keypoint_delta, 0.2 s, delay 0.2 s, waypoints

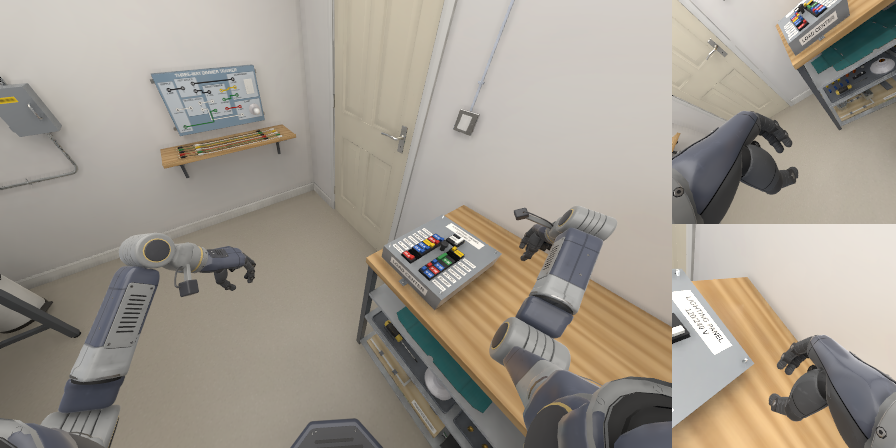R 584 535 447, 0 100 0, 59 0 81, 36, tips 15 21 124, 23 73 125, 6 73 125, -10 40 66, -22 39 59. L -263 535 340, 0 100 0, -75 0 -66, 29, tips 15 -25 125, 24 -69 126, 6 -69 125, -10 -41 66, -21 -39 59. Base. Head -3 43. Camera 672, 0 68 73, 100 0 0

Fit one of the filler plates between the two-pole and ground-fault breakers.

R499501500498499497504499504t500496501i500506501m500495498r500500500l500500500 L499500500497500497504500502t500501500i500499500m500500500l500500500 B500500500
